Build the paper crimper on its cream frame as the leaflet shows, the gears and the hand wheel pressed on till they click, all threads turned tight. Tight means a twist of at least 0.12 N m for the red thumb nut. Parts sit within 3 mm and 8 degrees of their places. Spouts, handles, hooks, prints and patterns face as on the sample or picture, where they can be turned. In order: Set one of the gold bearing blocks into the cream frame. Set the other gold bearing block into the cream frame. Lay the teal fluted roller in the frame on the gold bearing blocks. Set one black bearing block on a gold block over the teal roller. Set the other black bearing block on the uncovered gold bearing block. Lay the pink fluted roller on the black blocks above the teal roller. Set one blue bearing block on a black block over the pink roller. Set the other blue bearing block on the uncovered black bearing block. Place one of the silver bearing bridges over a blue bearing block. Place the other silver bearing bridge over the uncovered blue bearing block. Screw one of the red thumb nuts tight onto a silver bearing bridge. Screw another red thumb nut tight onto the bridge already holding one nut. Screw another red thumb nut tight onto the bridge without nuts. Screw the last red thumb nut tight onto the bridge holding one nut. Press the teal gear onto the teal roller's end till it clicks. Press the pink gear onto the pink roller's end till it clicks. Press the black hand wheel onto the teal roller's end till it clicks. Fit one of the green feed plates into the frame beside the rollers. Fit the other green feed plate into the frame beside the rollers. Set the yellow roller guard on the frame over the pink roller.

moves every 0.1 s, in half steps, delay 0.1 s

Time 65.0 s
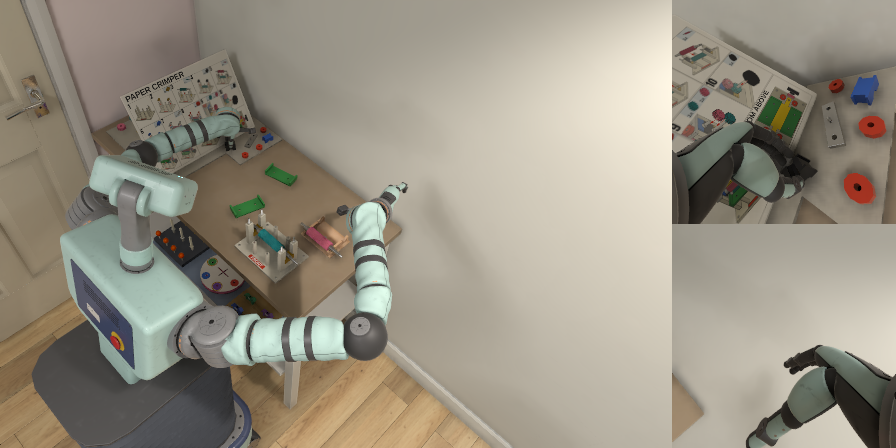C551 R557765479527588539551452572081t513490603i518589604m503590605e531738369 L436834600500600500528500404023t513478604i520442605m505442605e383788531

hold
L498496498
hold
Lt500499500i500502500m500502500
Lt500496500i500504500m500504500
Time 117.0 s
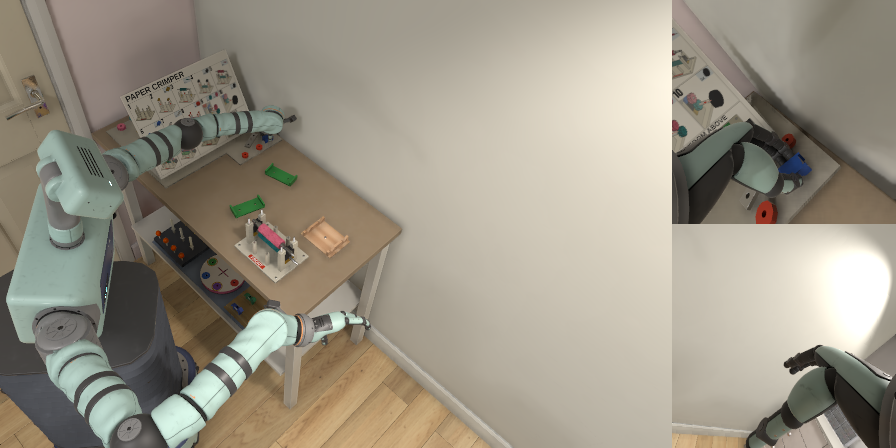C551 R525765386546588512585452523081t513490603i518589604m503590605e435738318 L467837614516598512562500422017t513475605i520445605m506446606e413779549

Lt500493498i500501500m499502499
Lt501487496i499503499m500504498
Lt501485495i499506498m500507497
Lt501487496i499507498m500507497
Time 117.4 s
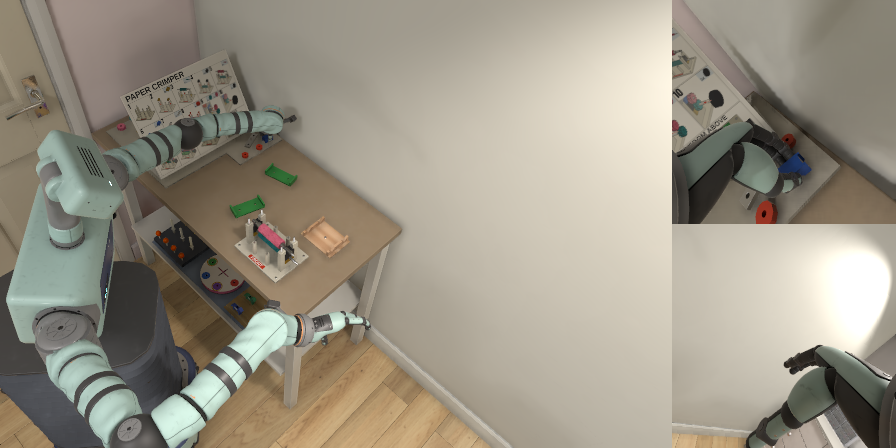C551 R525765386546588512585452523081t513490603i518589604m503590605e435738318 L467837614516598512562500422016t513473604i520445605m505446605e413779549

Lt501487496m499508497
hold
hold
L497472493500504500500
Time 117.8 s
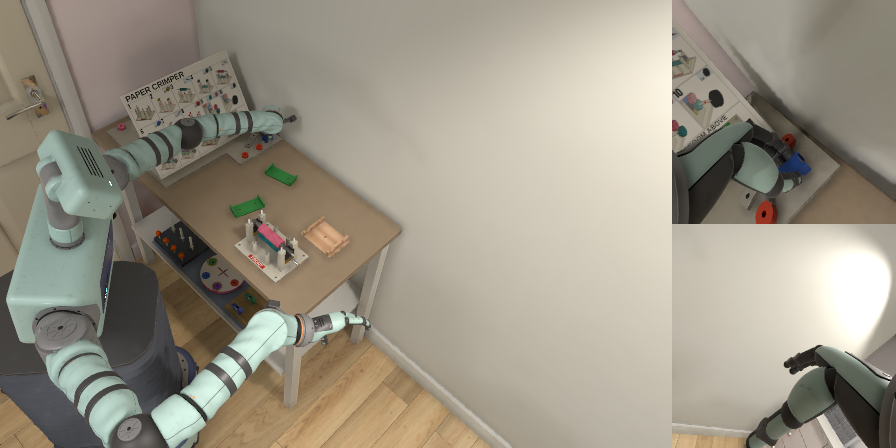C551 R525765386546588512585452523081t513490603i518589604m503590605e435738318 L467837614516598512562500422015t513473604i520445605m505446605e413779549

L499450484500508500500
L503456460500520500500
L508470439500530500500
L510478429498536500500
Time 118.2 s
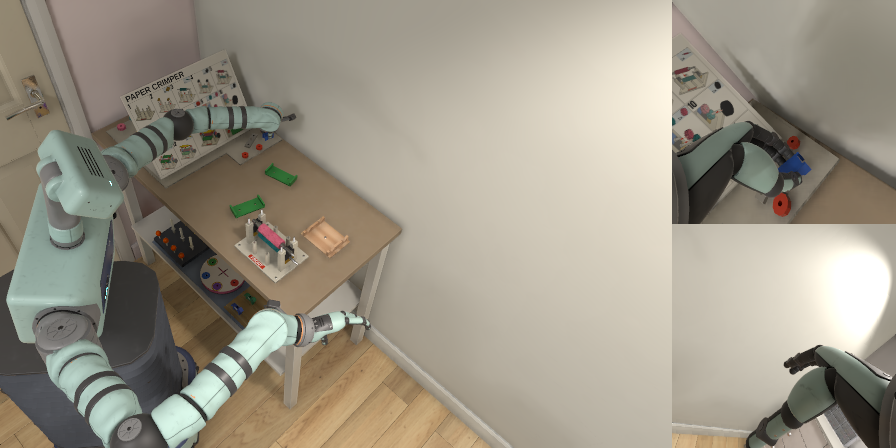C551 R525765386546588512585452523081t513490603i518589604m503590605e435738318 L468829608517598511553500415015t513473604i520446605m505446605e406775554

L512484427498536500500
L516486432498536500500
L515488436498538500500
L515488438500538500500
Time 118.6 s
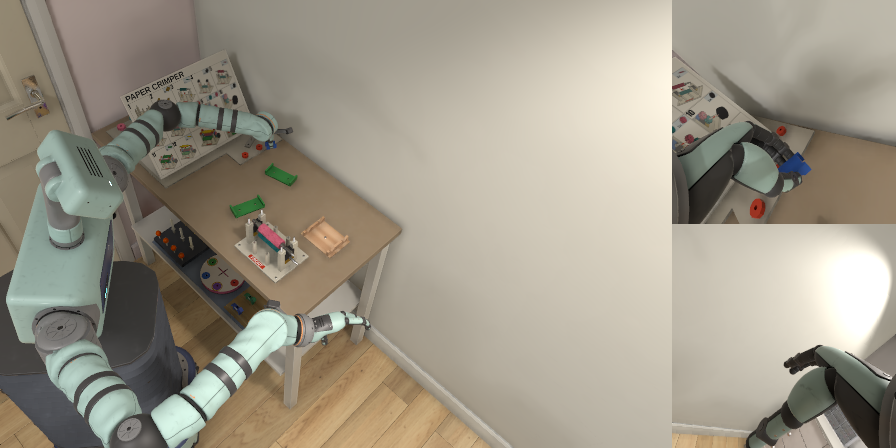C551 R525765386546588512585452523081t513490603i518589604m503590605e435738318 L472826591519598505524500403015t513473604i520446605m505446605e395770559

L516488440500538500500
L516488442498536500500
L514490443498536500500
L513488445500538500500e491488503
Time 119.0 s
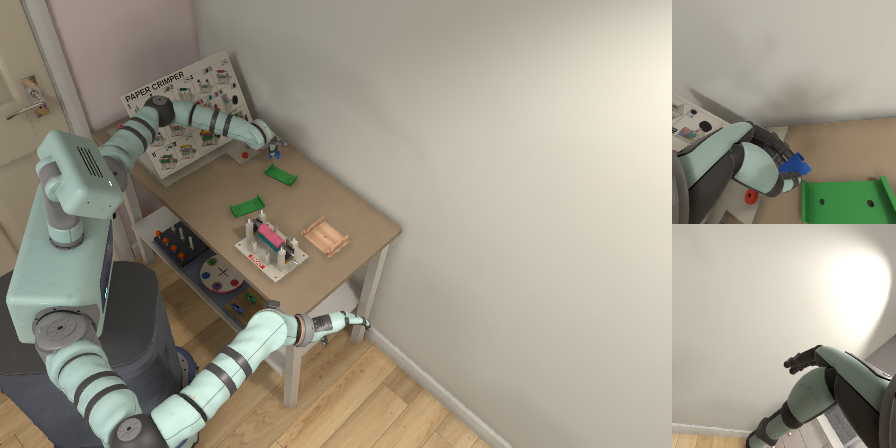C551 R525765386546588512585452523081t513490603i518589604m503590605e435738318 L476825580520598500500500400015t513473604i520446605m505446605e393769560

L515488448500538500500
L515488448498536500500
L513490447498536500500
L513490449500536500500
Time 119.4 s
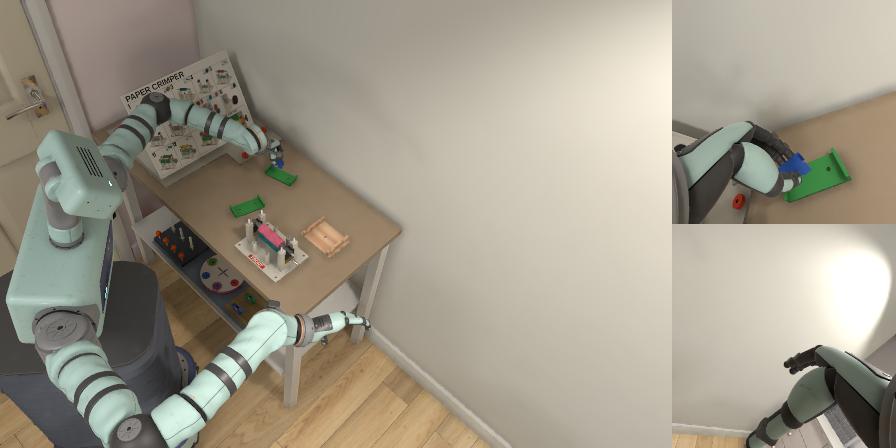C551 R525765386546588512585452523081t513490603i518589604m503590605e435738318 L479823568519598495471500404015t513473604i520446605m505446605e391767561

L513490449500536500500
L515488450500538500500t500487496
L514488452498538500500
L512488451498536500500
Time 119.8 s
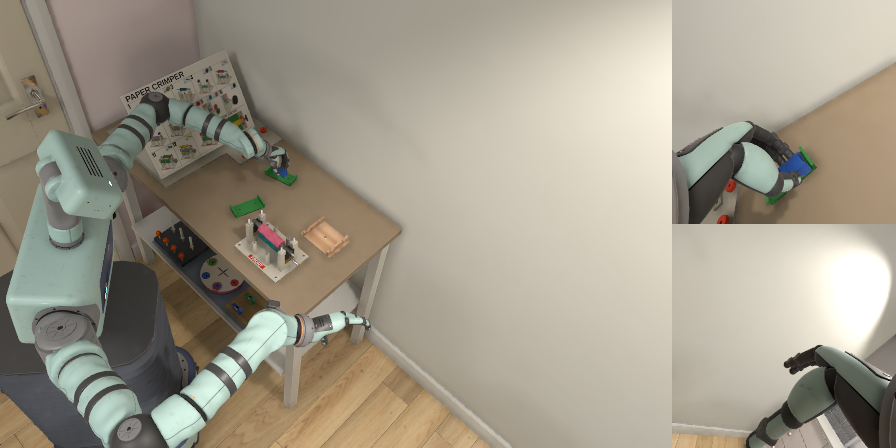C551 R525765386546588512585452523081t513490603i518589604m503590605e435738318 L483821555516598489442500418015t513473604i520446605m505446605e390766561

L511488449500536498500
L513488449500536498500
L512488451498538500500
L512488451498538500500
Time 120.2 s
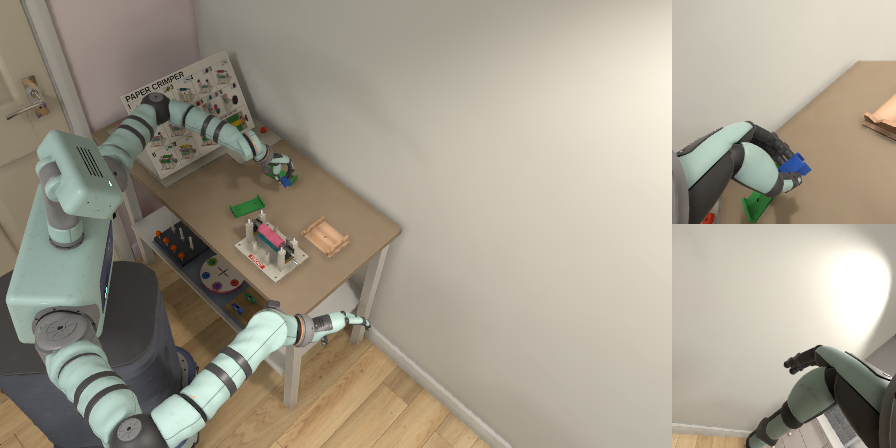C551 R525765386546588512585452523081t513490603i518589604m503590605e435738318 L486819545513598485424501435015t513473604i520446605m505446605e391767561

L510488451500536500500
L511488449500536500500
L511488449498536500500
L510486451500536500500
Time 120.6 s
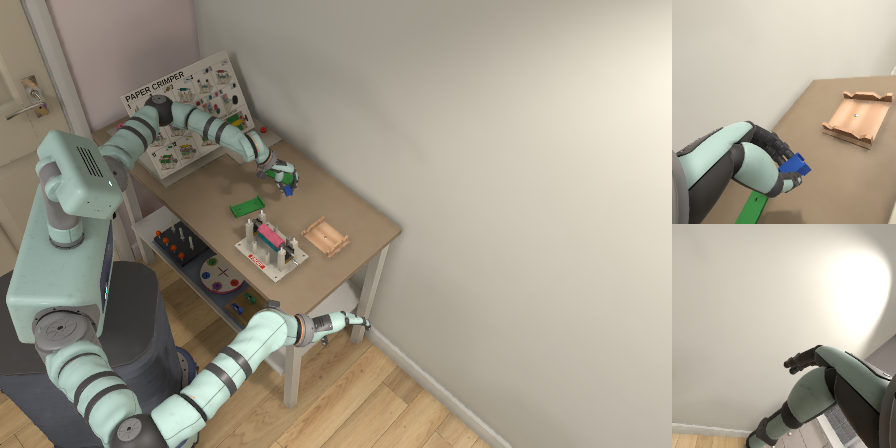C551 R525765386546588512585452523081t513490603i518589604m503590605e435738318 L489817534508598482409500459015t513473604i520446605m505446605e393768560

L511486449500538500500
L509486447498538500500
L509486447498536500500
L509484447500536500500
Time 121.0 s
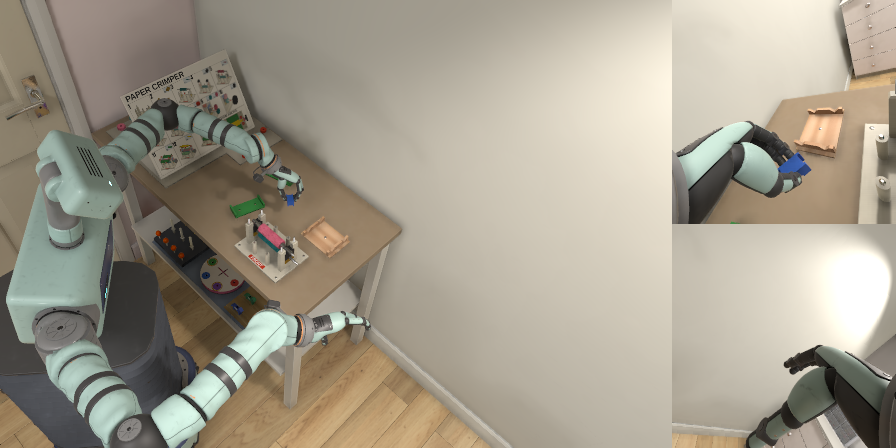C551 R525765386546588512585452523081t513490603i518589604m503590605e435738318 L491815521502598480400500490015t513473604i520446605m505446605e399771558

L507484446500536500500
L505484444500536500500
L506484442500538500500
L506482442500538500500
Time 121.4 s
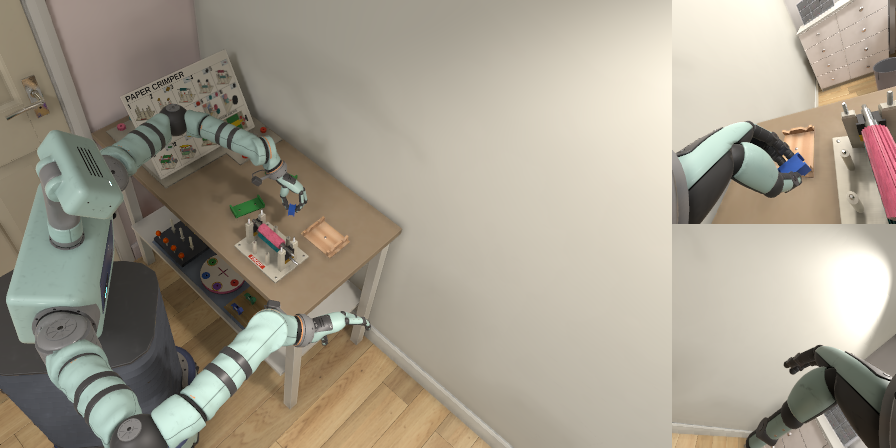C551 R525765386546588512585452523081t513490603i518589604m503590605e435738318 L493812511497598481401500515015t513473604i520446605m505446605e404772556

L504480440500536500500
L500480437500536500500
L499480435500536500500
L497478433500536500500
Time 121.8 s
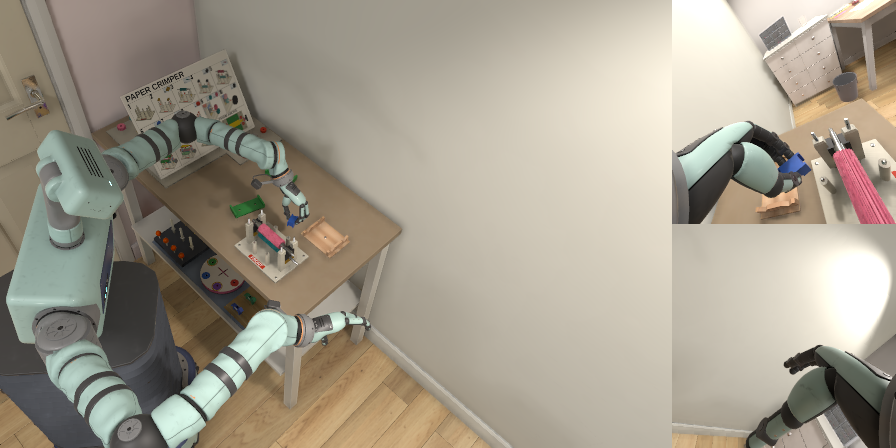C551 R525765386546588512585452523081t513490603i518589604m503590605e435738318 L494808495491598483411500546015t513473604i520446605m505446605e414775549

L491476432500536500500
L487478433498534500500
L484488440498530500500
L488514465500518500500
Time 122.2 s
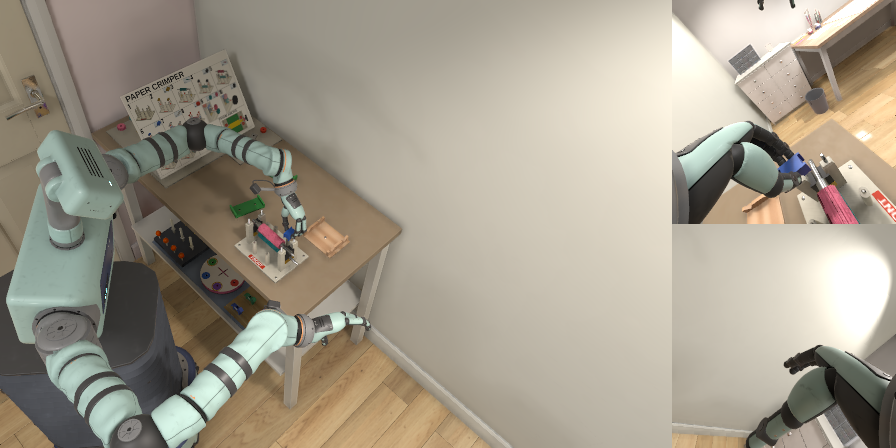C551 R525765385546588512585452523081t513490603i518589604m503590605e435738318 L492805482487598485424500565015t513473604i520446605m505446605e420775545

L494534489
L496526499
L498508502
hold
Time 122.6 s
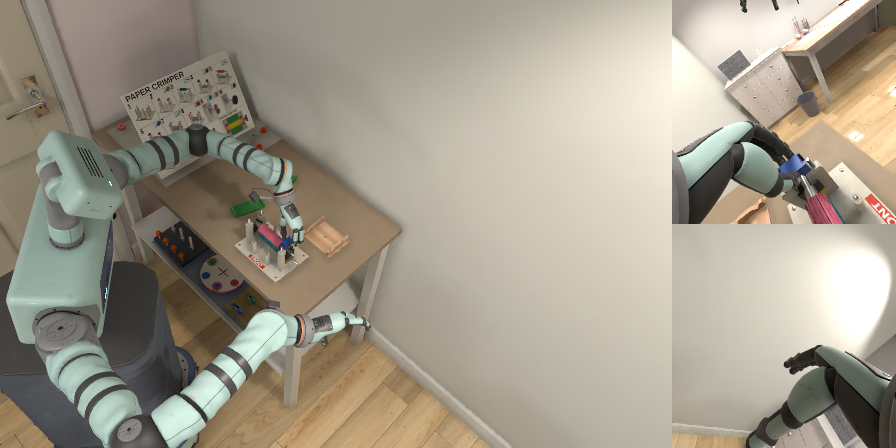C551 R525765386546588512585452523081t513490603i518589604m503590605e435738318 L491810479486598486428500569015t513473604i520446605m505446605e422779543

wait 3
L498498502
L497498504
hold
hold
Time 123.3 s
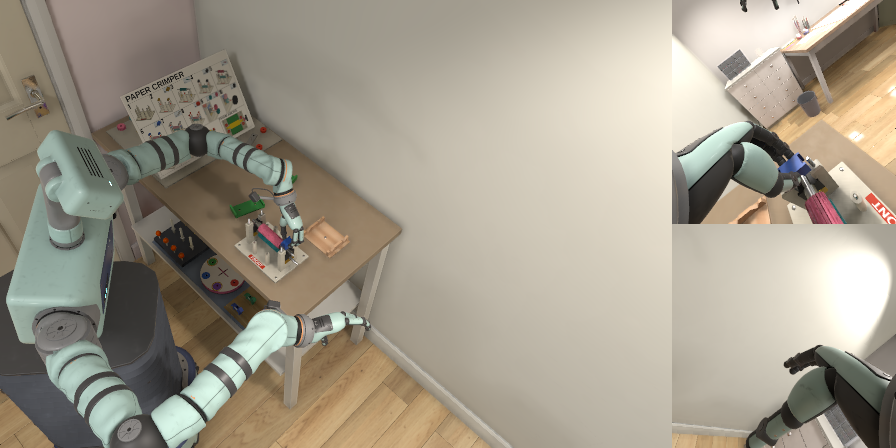C551 R525765385546588512585452523081t513490603i518589604m503590605e435738318 L491810480486598486428500569015t513473604i520446605m505446605e421779543

hold
L498498502
L498500502498502500500
L500502502496504499500
L500504502496504499500
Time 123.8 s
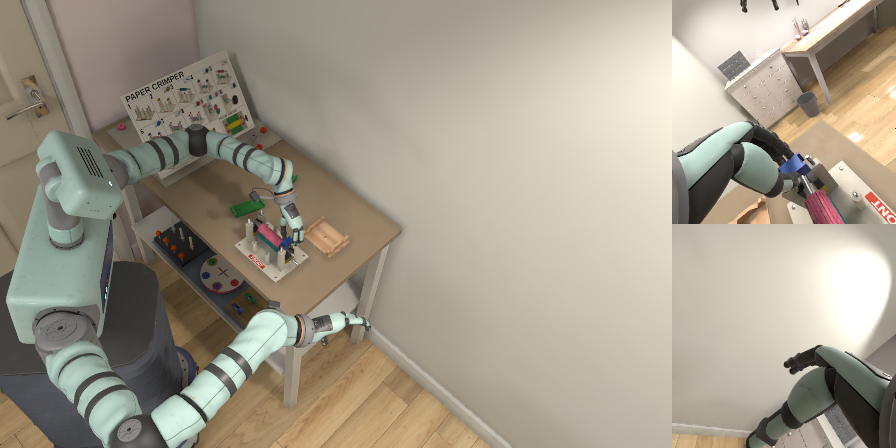C551 R525765385546588512585452523081t513490603i518589604m503590605e435738318 L491811480486598485428500570015t513473604i520446605m505446605e421779543

L500504502
L498506502
L496508499t500488497i499507498
L498508500
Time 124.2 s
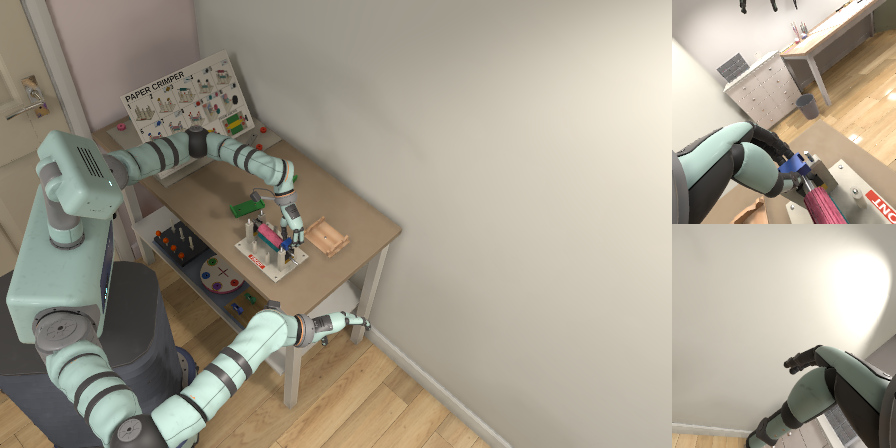C551 R525765385546588512585452523081t513490603i518589604m503590605e435738318 L492813480486598484429502571015t512473604i520446605m505446605e421781543

L498508500
L498508500
L498508500
L498508500t500487496m500506498
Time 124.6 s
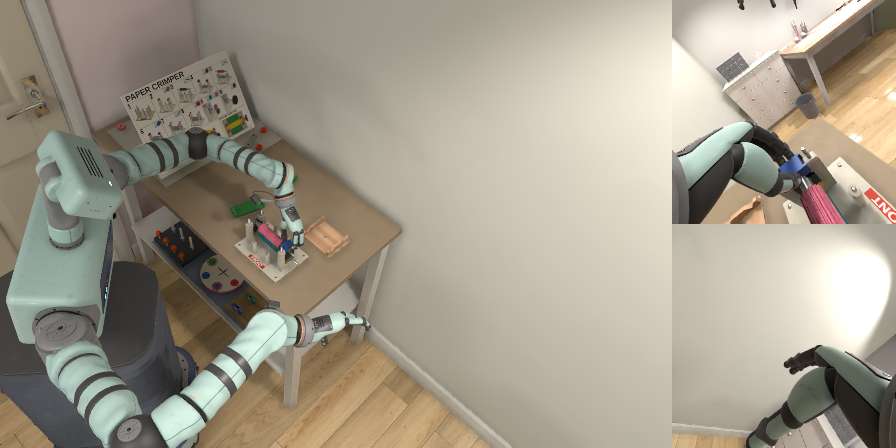C551 R525765385546588512585452523081t513490603i518589604m503590605e435738318 L492815480486598484429501571015t512474605i519446605m505447605e421782543

L498504500
L498500500
hold
hold
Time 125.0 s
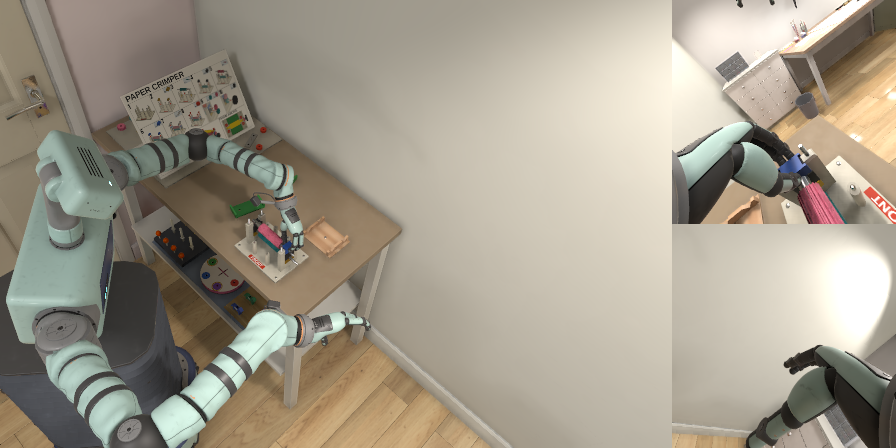C551 R525765385546588512585452523081t513490603i518589604m503590605e435738318 L492817480486598484429501571015t512474605i519446605m505446605e421783542

Lt501490497i499505498m500505498
Lt500497499i500502499m500502499
Lt500501500i500499500m500499500
Lt500501500i500498500
Lt500502500i500498500m500498500
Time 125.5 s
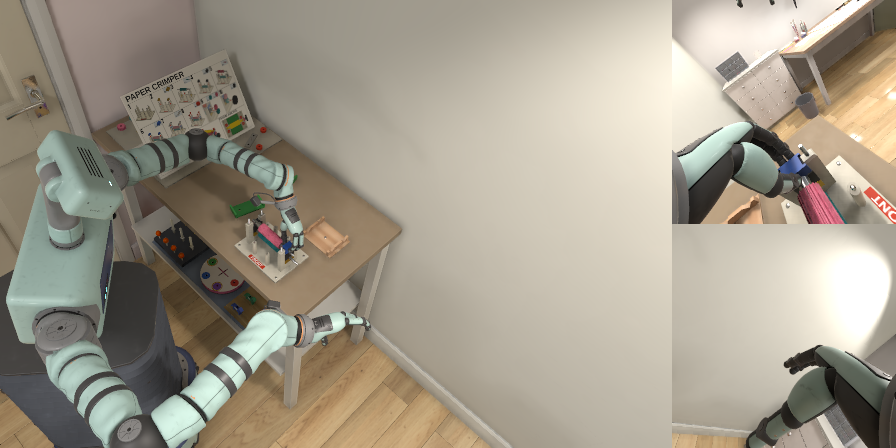C551 R525765385546588512585452523081t513490603i518589604m503590605e435738318 L492817480486598484429501571018t512476605i519445605m505445605e421783542

Lt500502500i500497500m500497500
Lt500506500i500495501m500495500
Lt501505500i500497501m500497500
Lt501503500m500498500
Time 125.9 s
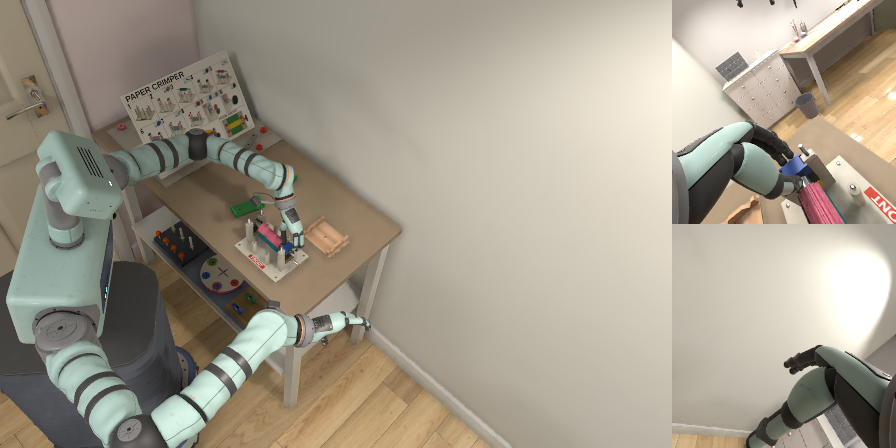C551 R525765385546588512585452523081t513490603i518589604m503590605e435738318 L492817480486598484429502571025t512479605i519441605m505442605e421783542

hold
hold
Lt501502500
hold
hold
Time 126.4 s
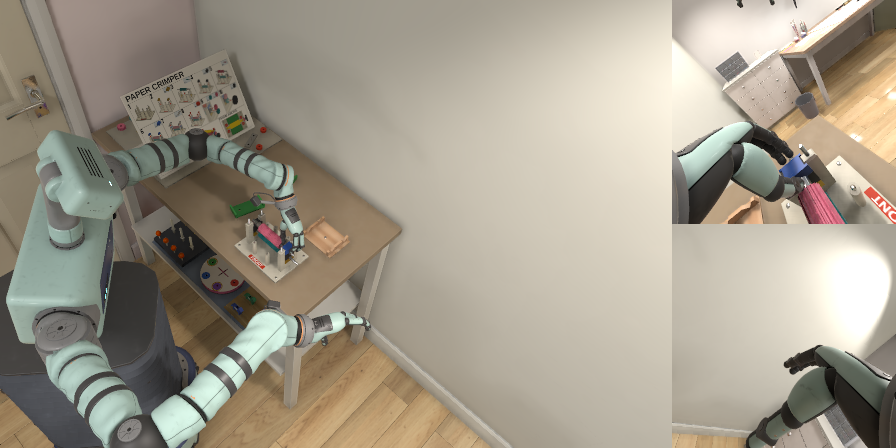C551 R525765385546588512585452523081t513490603i518589604m503590605e435738318 L492817480486598484429501571027t513480605i519441606m505441605e421783542

L496470501t500503500i501499500
L497442506500498498500
L495434528501488496500t500501500
L493438556501480496500t500499500
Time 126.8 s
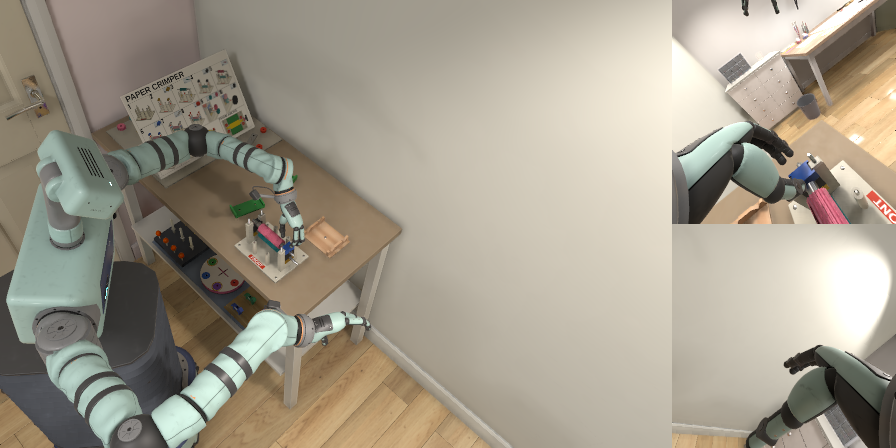C551 R525765385546588513585452523081t513490603i518589604m503590605e435738318 L492809482487598484428502569030t513482605i520440606m505441605e421780543

L491446576501476496500
L492456586501472494500
L493460588503470494500
L494462586503470494500
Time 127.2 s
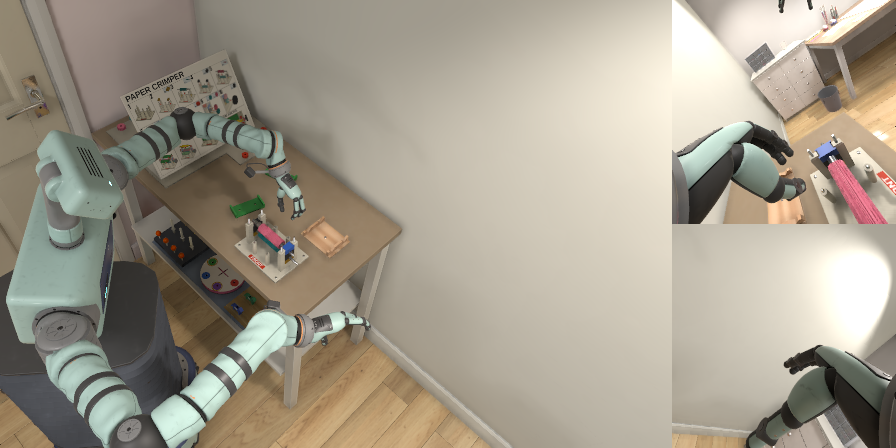C551 R525765386546588513585452523081t513490603i518589604m503590605e435738318 L490797501496598483414505551029t513481605i520440606m505441605e409770553

L494458584503470494500
L492458584505470497500
L493458578505474497500
L494460572505478497500
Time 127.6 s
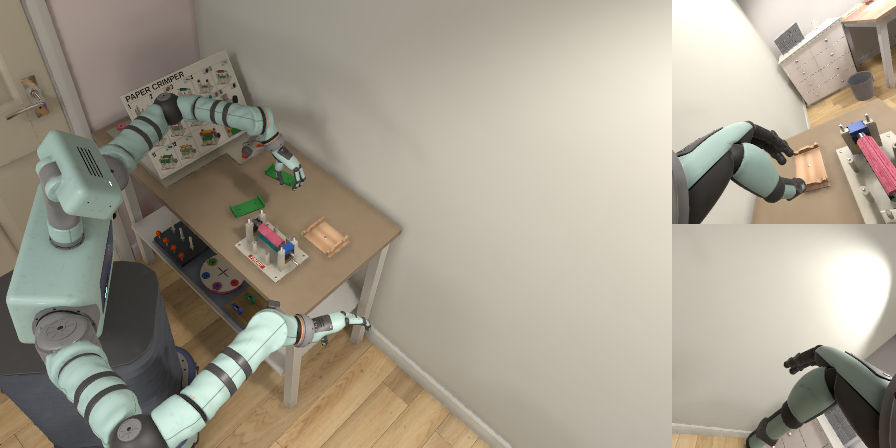C551 R525765386546588513585452523081t513490603i518589604m503590605e435738318 L490789518502599485406507533029t513481605i520440606m505441605e401764557

L494466560503482496500
L497472544503486496500
L496484524502492498500
L497494506
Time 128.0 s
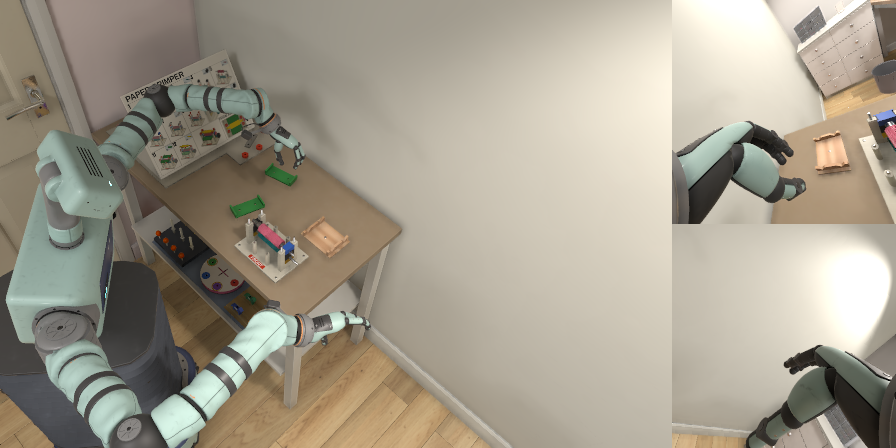C551 R525765386546588512585452523081t513490603i518589604m503590605e435738318 L489783530506599487403509521029t513481605i520440606m505441605e395759559

hold
hold
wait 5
B500500503
L496496497 B502501511
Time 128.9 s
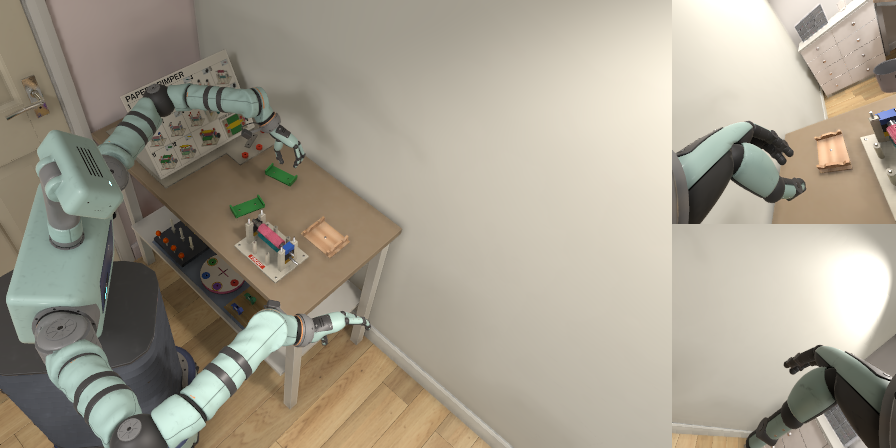C551 R525765386546588512585452523081t513490603i518589604m503590605e435738318 L489783530506599488403508521029t513481605i520440606m505441605e395758559

B503501523
B505502536
L500500502 B506503547
B507504556
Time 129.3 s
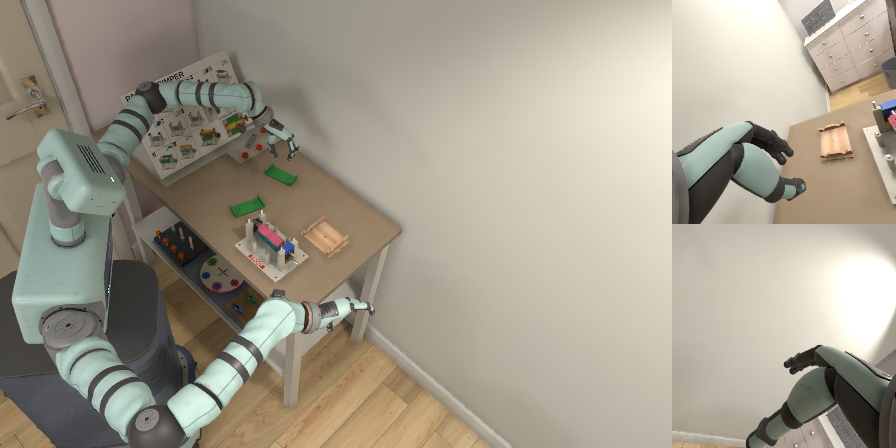C551 R529765397545588516583452529081t513490603i518589604m503590605e444738325 L483783539507599488401508514029t513481605i520440606m505441605e387758562

B508504563
B509505569
B510505573
B510505575
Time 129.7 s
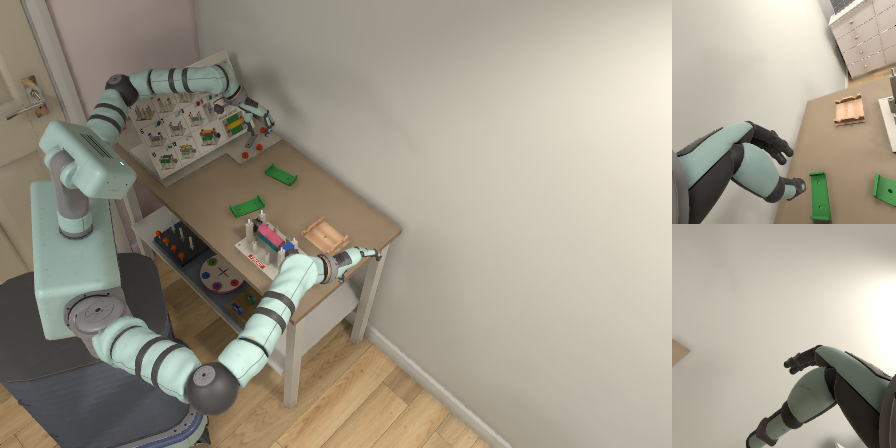C551 R534765433541588524576452544081t513490603i518589604m503590605e465738345 L462783563509599490400508495029t513481605i520440606m505441605e363758568

B510505574
B509505571
B508505566
B508504559
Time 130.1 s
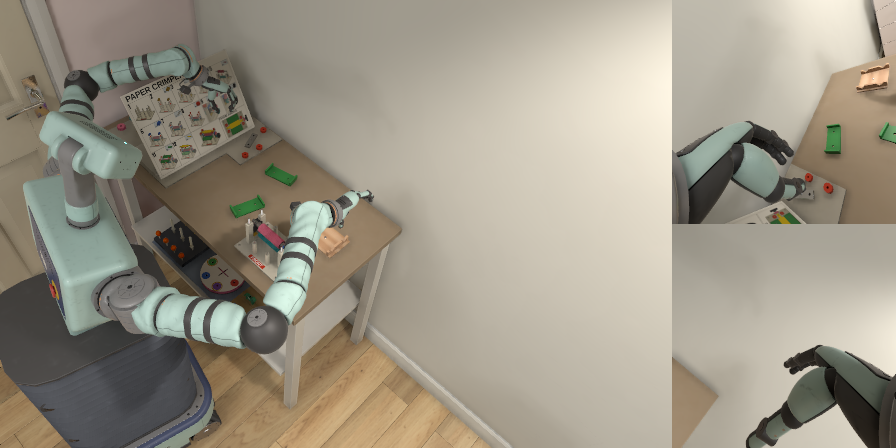C551 R532765477535588533564452560081t513490603i518589604m503590605e484738375 L432783587511599492404508473029t513481605i520440606m505441605e335758568

B507503551
L501496496 B505503541
B504502530
B502501517
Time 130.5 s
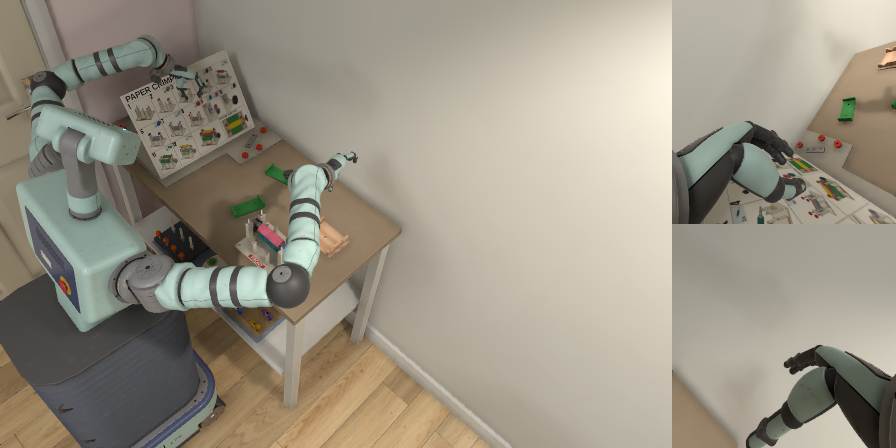C551 R524765506529588538553452570081t513490603i518589604m503590605e494738398 L408783599512599494410508457029t513481605i520440606m505441605e315758565

hold
hold
hold
hold
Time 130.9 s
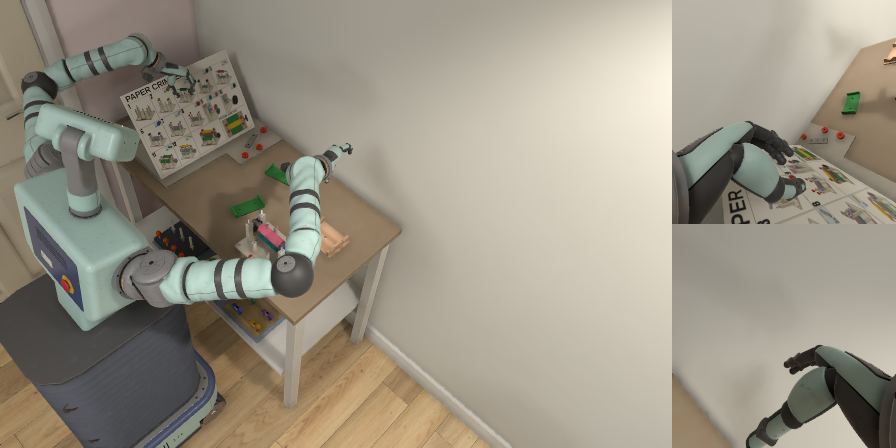C551 R522765511528588539551452571081t513490603i518589604m503590605e495738402 L403783600512599494411509455029t513481605i520440606m505441605e311758563

hold
hold
hold
hold
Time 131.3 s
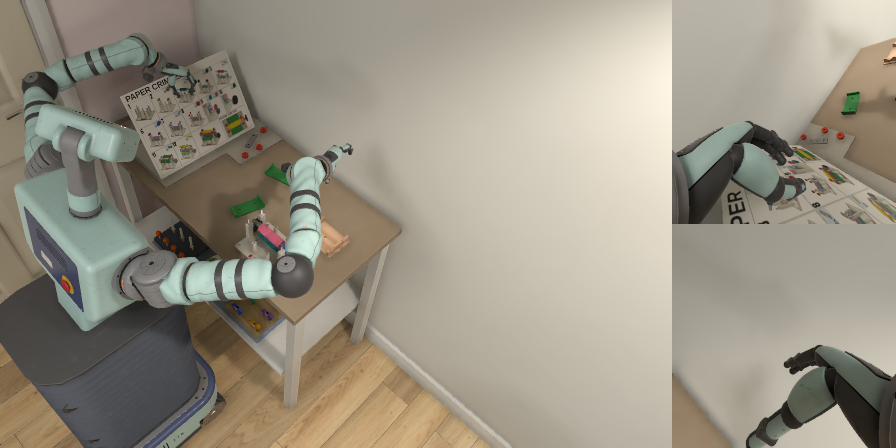C551 R522765511528588539551452571081t513490603i518589604m503590605e495738402 L403783600512599494411508455029t513481605i520440606m505441605e311758564

L498470502500496500500
L496444511502492502500
L489430527502488502500
L482426544502486502500
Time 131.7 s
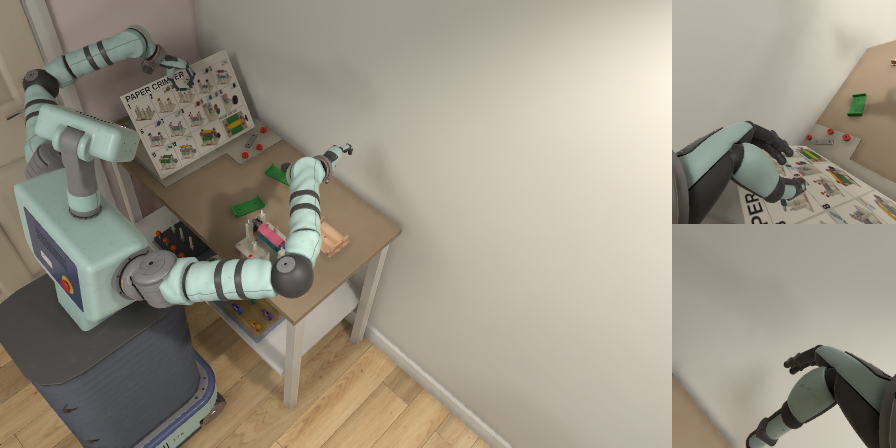C551 R522765511528588539551452571081t513490603i518589604m503590605e495738402 L403776603512599495413508451029t513481605i520440606m505441605e313756564

L472438560504482503500
L459462572506480503500
L449492576504480503500
L445518574504480503500
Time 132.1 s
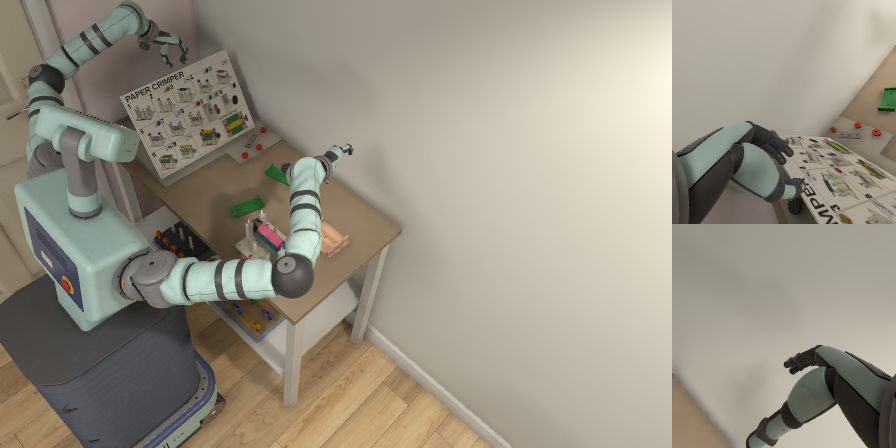C551 R522765511528588539551452571081t513490603i518589604m503590605e495738402 L394765619510599498421507438029t513481605i520440606m505441605e317753565

L446540568503478505500
L447554562503478505500
L450562554503480505500
L455570549503480507500
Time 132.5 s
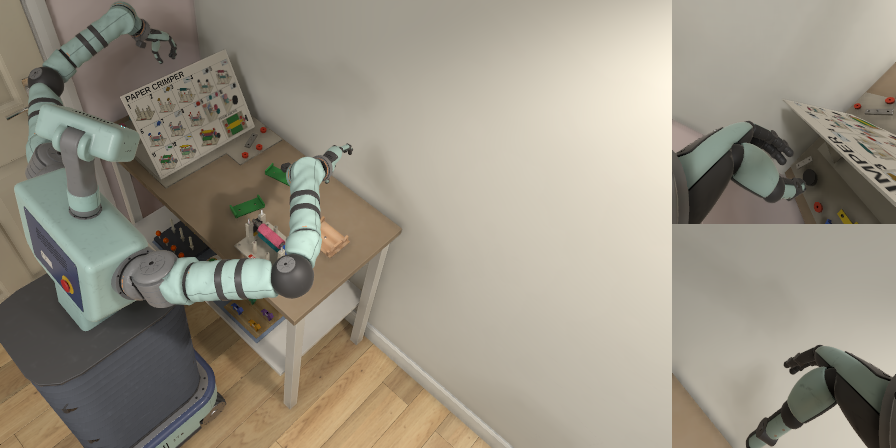C551 R522765511528588539551452571081t513490603i518589604m503590605e495738402 L382777634507600501432506427029t513481605i520440606m505441605e316756565

L460576544501482506500
L463580538499482506500
L466584533499484506500
L471586528499486506500
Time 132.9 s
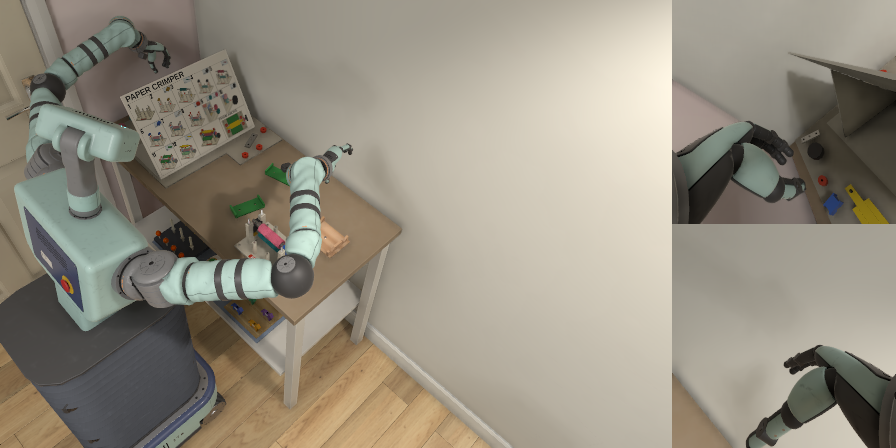C551 R522765511528588539551452571081t513490603i518589604m503590605e495738402 L375793642503600501441502419029t513481605i520440606m505441605e316761565

L478590521499488504500
L484590513502492502500
L487586508502496502500
L493578503
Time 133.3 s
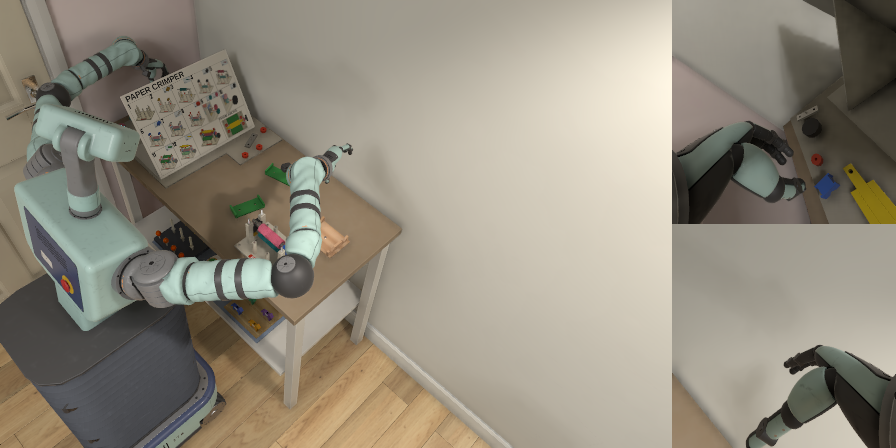C551 R522765511528588539551452571081t513490603i518589604m503590605e495738402 L370814647500600500447500415029t513481605i520440606m505441605e317769566

L498564500
L498546498
L501524496
hold
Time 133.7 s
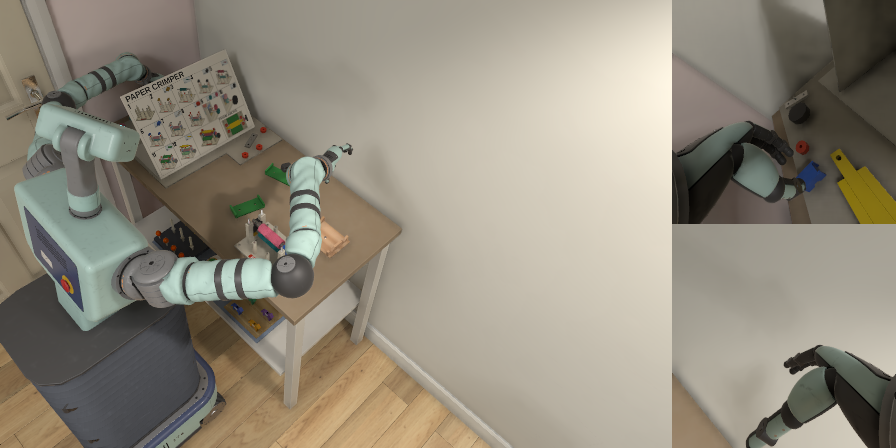C551 R522765511528588539551452571081t513490603i518589604m503590605e495738402 L370827648500600500447500415029t513481605i520440606m505441605e319776565

L499496496
hold
hold
hold
L500508498500498500500
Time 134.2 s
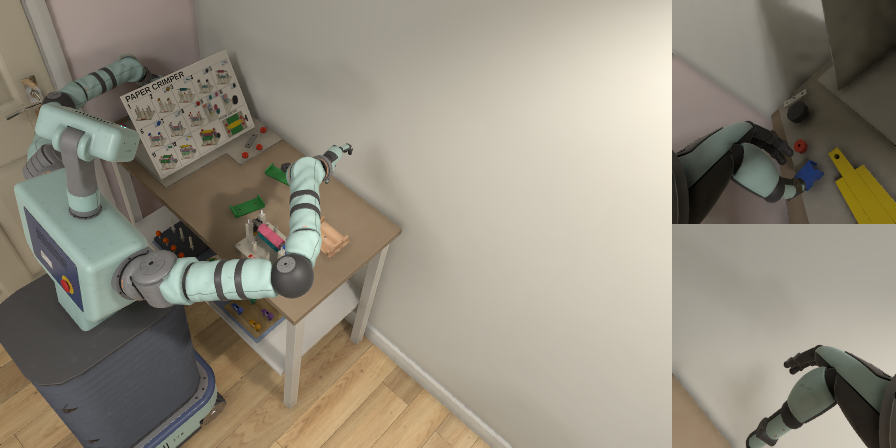C551 R522765511528588539551452571081t513490603i518589604m503590605e495738402 L369828648500600500447500415029t513481605i520440606m505441605e319777565

L500520498
L500524498
L500524498500498500500e516508503
L500522498
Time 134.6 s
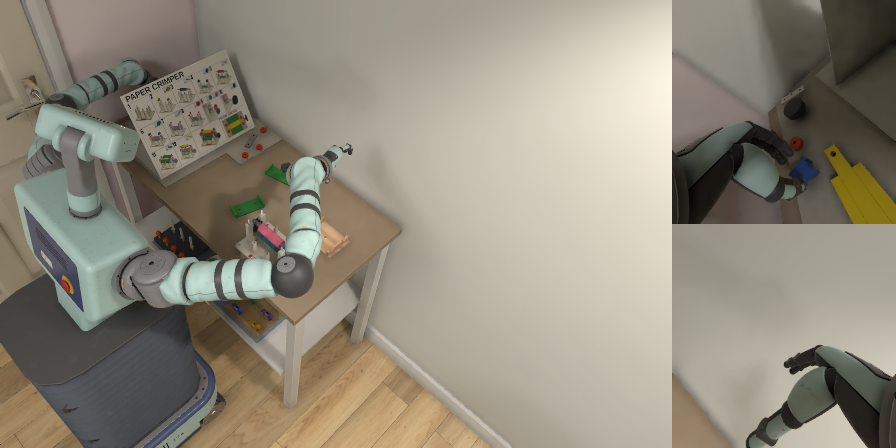C551 R522765511528588539551452571081t513490603i518589604m503590605e495738402 L370832648500600500448500414029t513481605i520440606m505441605e320779565

L501516496500500500500
L499508496
hold
hold
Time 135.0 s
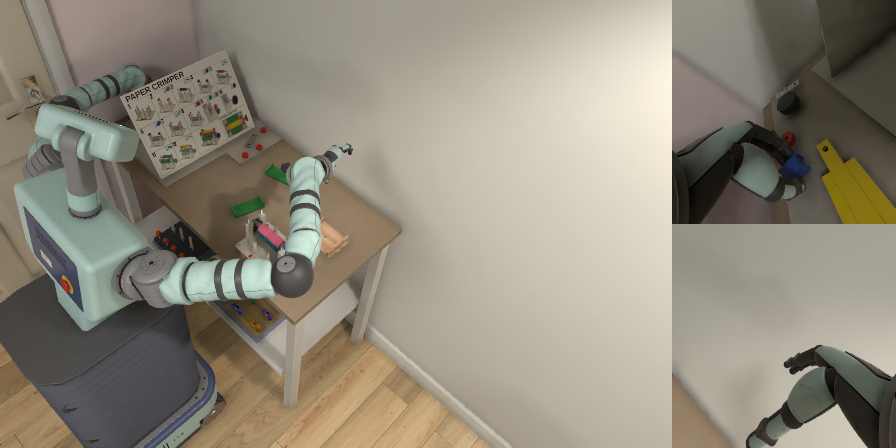C551 R522765511528588539551452571081t513490603i518589604m503590605e495738402 L370837648500600500449500414029t513481605i520440606m505441605e321780565

hold
hold
hold
L500494498
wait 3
Lt500494500i500507500m500505500
hold
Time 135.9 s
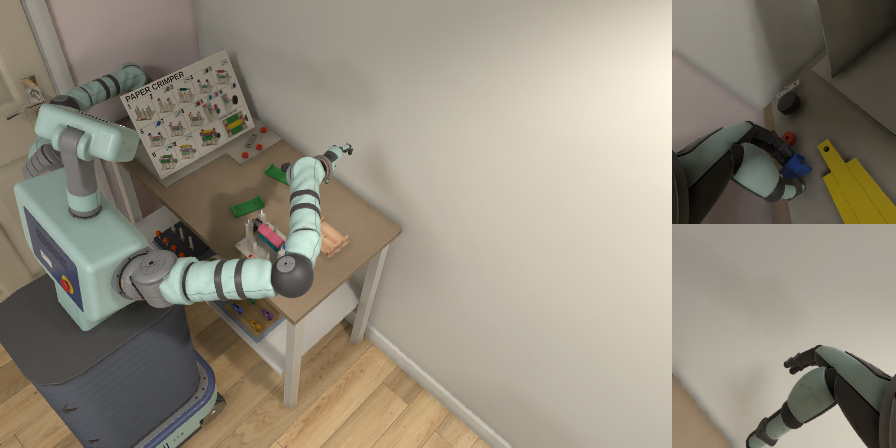C551 R522765511528588539551452571081t513490603i518589604m503590605e495738402 L370836648500600500449500414029t513481605i520440606m505441605e321780565

Li500507500m500505500
Lt500495500i499507500m500506500
Lt499500500m500505500
Lt500499499i499503499m500501499
